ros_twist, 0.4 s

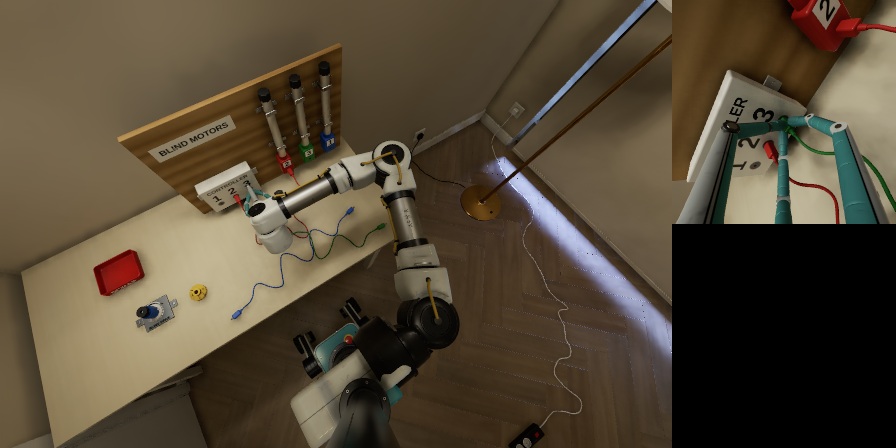R 700 -36 86, 86 -4 -51, -51 2 -86, 5, tips 0 -2 197, 10 7 199, -12 6 199. Camera 170 -36 916, 30 -20 -93, -56 -83 0

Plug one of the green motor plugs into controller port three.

twist: {linear: {x: -0.027, y: 0.004, z: -0.007}, angular: {x: 0.00, y: 0.00, z: 0.00}}
gripper: {position: 0.000}
thumb: {thumb_x: 0.000, thumb_y: -0.029, thumb_z: 0.011}
index: {index_x: 0.064, index_y: 0.037, index_z: 0.032}
middle: {middle_x: -0.066, middle_y: 0.035, middle_z: 0.032}
